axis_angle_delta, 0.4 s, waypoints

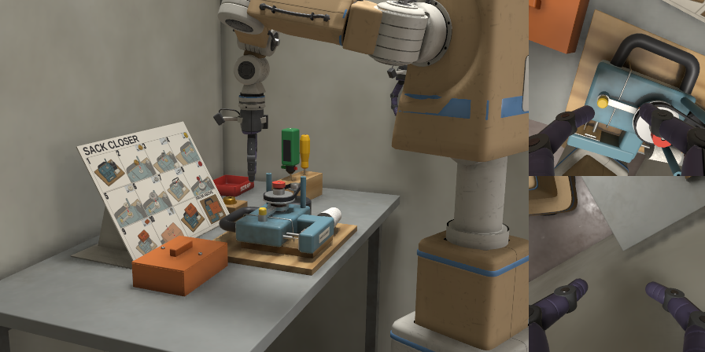R 484 -396 250, 5 -2 -100, 99 -14 5, 58, tips 0 -38 146, 0 37 147. L 434 256 178, 0 0 -100, 73 -68 0, 44, tips 0 31 146, 0 -30 146. Base. Camera -679 1217 512, 72 -65 -23, -67 -74 0

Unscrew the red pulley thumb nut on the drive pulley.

right position: 0.0 -0.1 0.0; gripper: 5.8; thumb: 0.0 0.0 0.0; index: 0.0 0.1 0.0
left position: 0.3 -7.5 -0.1; rotation: -0.02 0.01 -1.00 15.7; gripper: 4.4; thumb: 0.0 0.0 0.0; index: 0.0 -0.1 0.0
base: 0.0 0.0 0.0
